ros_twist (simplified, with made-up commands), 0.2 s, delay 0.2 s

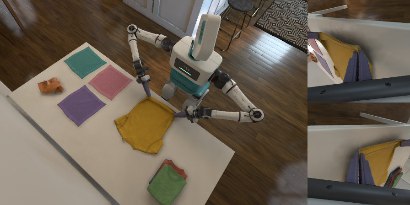R 349 -151 832, 20 66 -73, -2 75 67, 3. L 350 119 833, 27 -68 -68, -1 71 -71, 3. Base. Camera 986 282 2128, -41 -24 -88, -64 77 9

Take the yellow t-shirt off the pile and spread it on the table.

right_twist: {linear: {x: -0.004, y: -0.002, z: -0.003}, angular: {x: -0.34, y: 0.01, z: 0.00}}
right_gripper: {position: 0.026}
left_twist: {linear: {x: -0.004, y: 0.003, z: 0.000}, angular: {x: 0.07, y: 0.00, z: 0.00}}
left_gripper: {position: 0.022}
cmd_vel: {linear: {x: 0.000, y: 0.000}, angular: {z: 0.00}}
